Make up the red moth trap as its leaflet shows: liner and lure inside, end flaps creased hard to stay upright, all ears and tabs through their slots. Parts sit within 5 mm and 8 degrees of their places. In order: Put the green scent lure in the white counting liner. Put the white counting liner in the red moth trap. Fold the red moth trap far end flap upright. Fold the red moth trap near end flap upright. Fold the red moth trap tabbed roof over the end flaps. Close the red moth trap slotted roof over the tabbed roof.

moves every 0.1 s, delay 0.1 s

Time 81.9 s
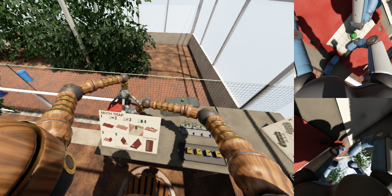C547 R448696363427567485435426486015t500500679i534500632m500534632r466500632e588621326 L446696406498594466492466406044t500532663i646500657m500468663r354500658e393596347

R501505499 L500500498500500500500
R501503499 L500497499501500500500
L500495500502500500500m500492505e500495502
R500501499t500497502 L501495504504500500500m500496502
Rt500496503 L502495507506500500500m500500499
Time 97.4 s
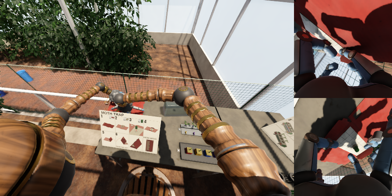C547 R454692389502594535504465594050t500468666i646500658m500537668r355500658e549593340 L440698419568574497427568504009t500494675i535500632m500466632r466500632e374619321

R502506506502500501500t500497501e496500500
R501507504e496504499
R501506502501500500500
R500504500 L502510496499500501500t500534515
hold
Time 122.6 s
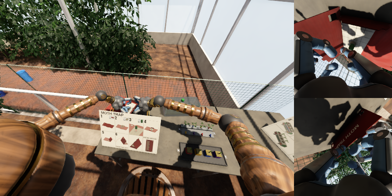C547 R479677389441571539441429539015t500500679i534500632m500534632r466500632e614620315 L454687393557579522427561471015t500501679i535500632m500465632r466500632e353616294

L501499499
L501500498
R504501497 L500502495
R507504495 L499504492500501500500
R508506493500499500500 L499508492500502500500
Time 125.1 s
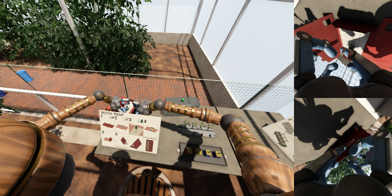C547 R477683380437572531436430531015t500500679i534500632m500534632r466500632e616619315 L450688393561578516425563480015t500500679i535500632m500465632r466500632e353616293

L481497521500524494500
L485502522500524493500e527501543
L491507521500522494500e532499547
L495509517500517496500e531499541
L498507512501511497500e525499531
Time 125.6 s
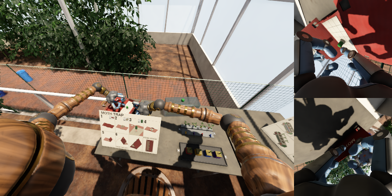C547 R478683379437572530435430531015t500500679i534500632m500534632r466500632e616619315 L442689403571569487432572511015t500500679i535500632m500465632r466500632e364616311

L499503505501505499500e514499517
L500500500e506500507
hold
hold
R501499501 L501503497500501500500
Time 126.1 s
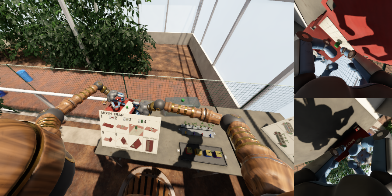C547 R477683379437572530436430531015t500500679i534500632m500534632r466500632e616620315 L441690406571568482434573516015t500500679i535500632m500465632r466500632e370616319

R501499502 L501507496500502500500
R502499503 L501511495500502500500
R502498504 L500514494500502501500
R502497504e499494505 L501513495
R503498504e499494505 L501511497
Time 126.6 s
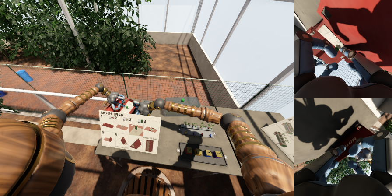C547 R478683381437572530436430531015t500500679i534500632m500534632r466500632e616619315 L441696404570568480434573518015t500500679i535500632m500465632r466500632e371618319

R503499503e499496503 L501509498
R502499502e498497503 L502508498
R501499501
R500499501 Lt500508505
R498496501 Lt500510506
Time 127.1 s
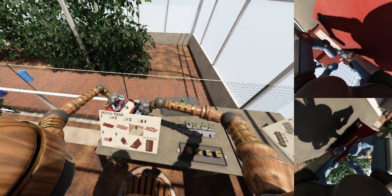C547 R478683383437572530436430531015t500500679i534500632m500534632r466500632e616617317 L441699404571568480434573518006t500491673i535500632m500465632r466500632e373619319

R495493502501500501500 Lt500511506
R491490504501500502500 Lt500513507
R487488506501500503500 Lt500514508
R485488507502500504500 Lt500517509
R484491507503500505500 Lt500518510
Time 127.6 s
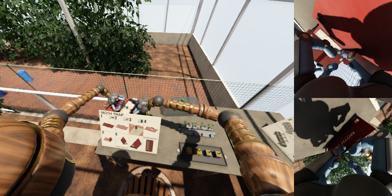C547 R473678386435569531438428530015t500500679i534500632m500534632r466500632e613616319 L441699404570568480434573518006t500491673i535500632m500465632r466500632e373619320

R483493507503500505500 Lt500520510
R483496507503500506500 Lt500520511
R483498508503501506500e487507502 Lt500522511
R483500508503501505500e486507503
R484502507503500505500e486509501 Lt500525512
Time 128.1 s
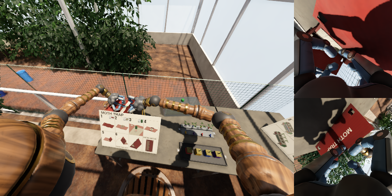C547 R463676391429561535445421527015t500500679i534500632m500534632r466500632e607620320 L441699404571568480435573518008t500493674i535500632m500465632r466500632e373619320

R487503507502500505500 Lt500524512
R490502505502500504500t500499500
R493503503502500503500 Lt500525512
R494504502t500500499 Lt500527513
R494503502501500501500 Lt500528513
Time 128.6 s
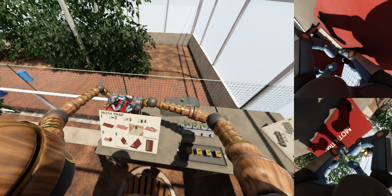C547 R456678395424554536451416524015t500500679i534500632m500534632r466500632e600625320 L441698404571568480435573518009t500494675i535500632m500465632r466500632e373619320

R495503502501500501500 Lt500529513
R496502502 Lt500532514
R498500501501501501500
Rt500499501
Lt500532514
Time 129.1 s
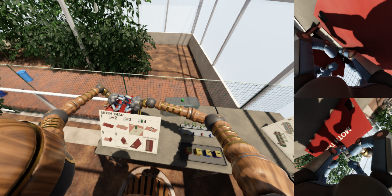C547 R454679396424553538452415523014t500500678i534500632m500534632r466500632e598626320 L441698404571568480435574518010t500496676i535500632m500465632r466500632e373619320

Rt500500501 Lt500533514
Lt500535514
Lt500536514
Lt500537514
L500508498500500501500
Lt500538514
Rt500498501
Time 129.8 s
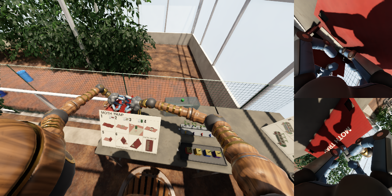C547 R454679396424553538453415523014t500501678i534500632m500534632r466500632e598627320 L441698405571567480435574519012t500497676i535500632m500465632r466500632e373619320

hold
Lt500538515
hold
Lt500537514
Rt500498501
Lt500534514
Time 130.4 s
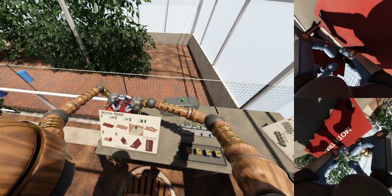C547 R454679396424553538453415523014t500501679i534500632m500534632r466500632e598627320 L441698405571567480435574519012t500497676i535500632m500465632r466500632e373619320

Lt500537515
hold
Rt500497501 Lt500534514
Lt500532513
hold
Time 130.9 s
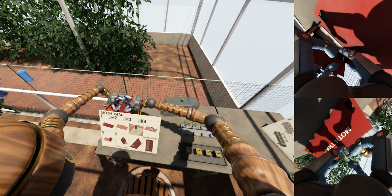C547 R454679396424553538453415523014t500500679i534500632m500534632r466500632e598627320 L441697405571567480435574519012t500497677i535500632m500465632r466500632e373619320

Lt500533513
Lt500532513
Rt500498501 Lt500531513
Lt500529513
Lt500528513
Rt500499501
Lt500528513
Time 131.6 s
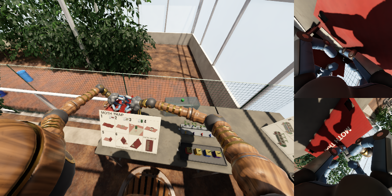C547 R454679396424553538453415523015t500500678i534500632m500534632r466500632e598627320 L441698404571568480435574519011t500496676i535500632m500465632r466500632e373619320

Lt500530513
Rt500498501 Lt500531513
Lt500532513
Lt500533513
R501500499
R502499498499500500500 Lt500531513
R504498498499500499500 Lt500531514
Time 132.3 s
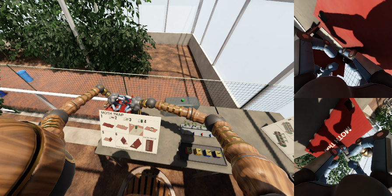C547 R454679396424553538453415523015t500499679i534500632m500534632r466500632e598627320 L441698404571567480435574519011t500496675i535500632m500465632r466500632e373619320

R505497498t500501500
R504496497499499499500 Lt500530513
R504497496 Lt500528513
R504497497500500499500t500501499
R504498498500500499500 Lt500527512
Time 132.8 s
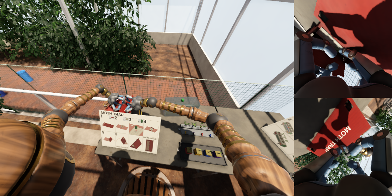C547 R456677395424555536451416524015t500499679i534500632m500534632r466500632e601625320 L441698404571568480435574519011t500496676i535500632m500465632r466500632e373619320

R503498498 Lt500528513
hold
Lt500529513
hold
hold
L501505498
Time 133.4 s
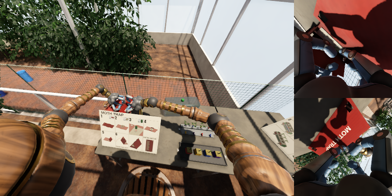C547 R458677394425555536450417524015t500500678i534500632m500534632r466500632e602624320 L441698404571568480435574519010t500495676i535500632m500465632r466500632e373619320

L502501498
L503496498
L503492497
L503488497t500524510e496493502
L502485498t500522508
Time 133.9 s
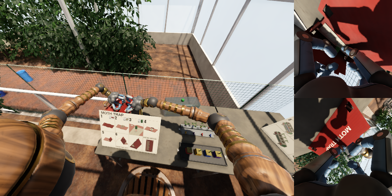C547 R458677394425555536450417524015t500500678i534500632m500534632r466500632e602624319 L442693403571568480435573518027t500512684i535500632m500465632r466500632e371617319

L496484501t500515505
L489485504501499502500t500508502
L479486509501497503500t500494498
L471487513501497503500t500482494e498486507
L465490515501496503500t500480493e498485508
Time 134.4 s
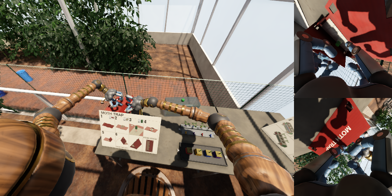C547 R458676393425555536450417524015t500500678i534500632m500534632r466500632e602624319 L435687407569570483432571517037t500522688i535500632m500465632r466500632e368613318

L463494516501495504500e500488509
L460497518501495505500t500489495e503489510
L459498518501495505500e505488512
L460499517501495505500
L464499515501495505500
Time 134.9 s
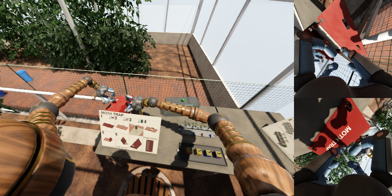C547 R458677393425555536450417524015t500500678i534500632m500534632r466500632e602624319 L412685417565576490425565512016t500501679i535500632m500465632r466500632e367606321

L473499511501496504500
L483499507501498503500
L493499503
L499498500500499501500
hold
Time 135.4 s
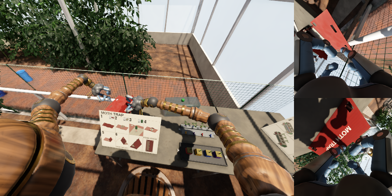C547 R458677393425555536450417524015t500500678i534500632m500534632r466500632e602624319 L401685422561579493422562509015t500500679i535500632m500465632r466500632e369603325

L501499498
hold
L501499498
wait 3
R500499499 L502503497
R499500499 L502508497
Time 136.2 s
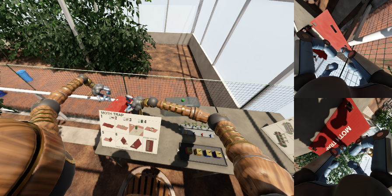C547 R458677393425555536450417524015t500500678i534500632m500534632r466500632e602624319 L401685422561579493422562508015t500500679i535500632m500465632r466500632e368603325

R497501500 L503514497e510504508
R496502501501500501500 L504517498
R496502500501500502500 L503517498
R496502500 L503516497
R497501500501501501500 L503512497
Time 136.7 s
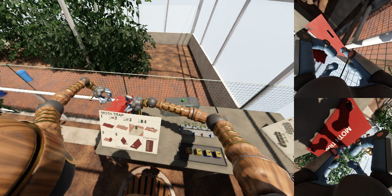C547 R456678394424554537451416524015t500500678i534500632m500534632r466500632e601625319 L402693421561579493422562508015t500500679i535500632m500465632r466500632e371607326

R498500499 L502509498
L502506498
L502504498
L502501497
L503499497
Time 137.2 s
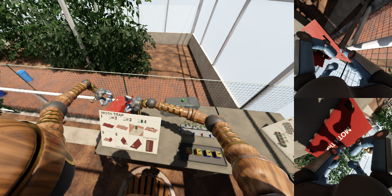C547 R455678395424553538452415523015t500500678i534500632m500534632r466500632e599627318 L403699421561579493422562508015t500500679i535500632m500465632r466500632e374609327

L504498497
L505498496
L505498496
Rt500499501 L504497497
L503495497500501499500
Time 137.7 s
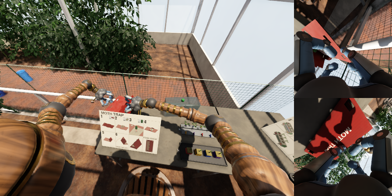C547 R455678395424553538452415523014t500501678i534500632m500534632r466500632e599627318 L405699420561579494422561508015t500500679i535500632m500465632r466500632e372610325

L502492497
Rt500497502 L501491497500500498500
L501490497
L502488497500500497500
Rt500497502 L502484497499500495500t500498499e502496505
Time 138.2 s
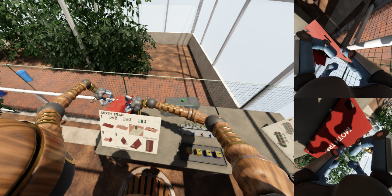C547 R455678395424553538452415523013t500502678i534500632m500534632r466500632e600627318 L405696419563577493423563508016t500501679i535500632m500465632r466500632e371610324

R500500499t500496502 L504481496499500494500e500495504
L506477496499500494500t500498498
L508476495499500494500
L510477494500500493500
Rt500496502 L512478493500500493500t500499499
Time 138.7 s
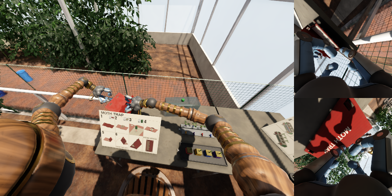C547 R455678395424553538452415523014t500500679i534500632m500534632r466500632e600627318 L407684418570571492430571507014t500499678i535500632m500465632r466500632e368607322

Rt500496501 L513479491499500493500t500498499
L515480491499501493500t500499500e499500498
Rt500497501 L516482491499500493500
L518483490499500494500t500499500
Rt500498501 L518485489499500494500t500500501
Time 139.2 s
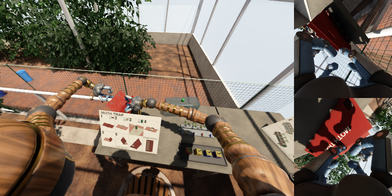C547 R455678395424553538452415523016t500499679i534500632m500534632r466500632e600627318 L415673414579561492439579507013t500498678i535500632m500465632r466500632e364608317

Rt500498501 L519487489499500495500t500501501
L521489489500500496500
Rt500499501 L522491488500501497500t500499499e499505494
L522493487500501497500t500501500e499504496
L522496488t500502501e500506495
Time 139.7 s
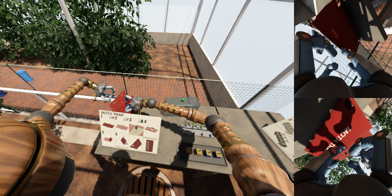C547 R455678395424553538452415523016t500499679i534500632m500534632r466500632e600627318 L426667409583555491446584506013t500498678i535500632m500465632r466500632e362612311

L522500488e501508495
L521505489500500499500t500502501e503509496
Rt500499500 L520509489
L519512489
L517513490
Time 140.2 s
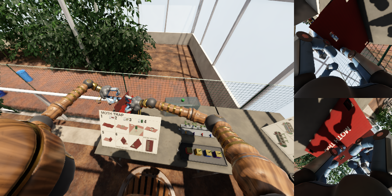C547 R455678395424553538452415523016t500499679i534500632m500534632r466500632e599627318 L438668403584553491447585506015t500500679i535500632m500465632r466500632e361617307

Rt500501500 L514512492
R500499499 L512508493500500499500
L509505495
L507505496500500498500e504503502
R500499499 L507504495499500498500
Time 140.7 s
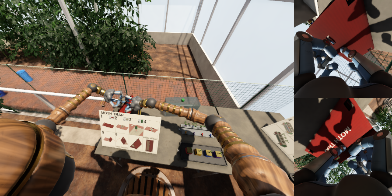C547 R455678395424553538452415523015t500500679i534500632m500534632r466500632e599627318 L444674400585552491448585506015t500500679i535500632m500465632r466500632e363622304

R499500500 L508504495499500498500
R498500500t500499501 L509504495500500498500
L509503495500501498500t500504502
hold
L508502495t500506503
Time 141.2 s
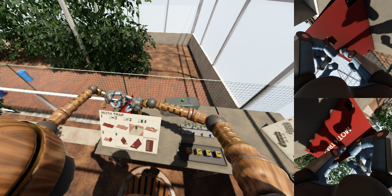C547 R455678395424553538452415524013t500501678i534500632m500534632r466500632e600627319 L446676399587549492452587505012t500497677i535500632m500465632r466500632e364624304

L508502495
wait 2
R498500500 L507501495
R499500499 L506500496t500506504
R502499498 L503498498t500506504
R506497496t500497501 L500497500t500507504
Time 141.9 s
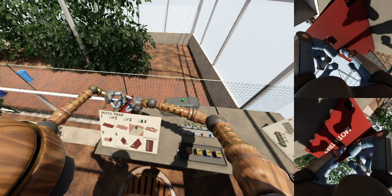C547 R456678394424553538452415524014t500501679i534500632m500534632r466500632e600627318 L446676399587548491452588505013t500499678i535500632m500465632r466500632e364624304

R511494494 L494495503t500507504
R515491492t500500499 L487491505t500502501
R520486490499499498500e519486500 L481488507500500502500t500497498
R525482489498499496500e522478504 L476486509501500505500t500495497
R530479489496500493500e523470507 L471484509501500508500e490474511
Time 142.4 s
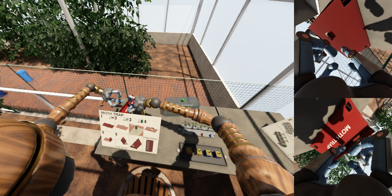C547 R464673391425555537450416524015t500500678i534500632m500534632r466500632e607626316 L439672402586550491450587505017t500502680i535500632m500465632r466500632e363621306

R533478489494500490500 L467482510501500511500e489469511
R531478491494500489500 L466481510502500513500e489467511
R527481492495499490500 L469483509502500513500
R518487494496499493500 L476487506501500511500
R509493497497499496500 L485491503501500507500
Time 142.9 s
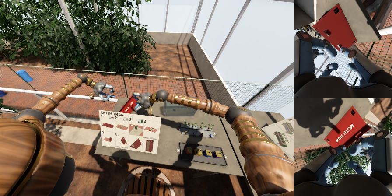C547 R480663386436570532437428531015t500500678i534500632m500534632r466500632e619608319 L420664408573567492433574507015t500500679i535500632m500465632r466500632e357605309

R504497498 L494495501
R502498499500500499500 L499498499500500501500
hold
L501499499
hold
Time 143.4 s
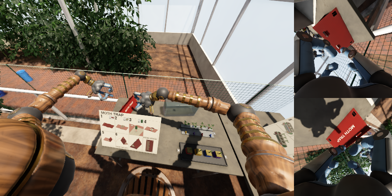C547 R481662386438572531435431532015t500500678i534500632m500534632r466500632e620604320 L417662408570571492430571508015t500500679i535500632m500465632r466500632e355602310

hold
hold
hold
hold
hold
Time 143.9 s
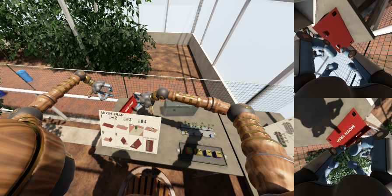C547 R481662386438572531435431532015t500500678i534500632m500534632r466500632e620604320 L417662408570571492430571508015t500500679i535500632m500465632r466500632e356602310

hold
hold
hold
hold
hold
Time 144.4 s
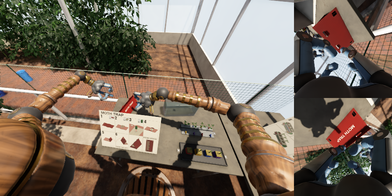C547 R481662386438572531435431532015t500500678i534500632m500534632r466500632e620604320 L417662408570571492430571508015t500500679i535500632m500465632r466500632e356602310

done
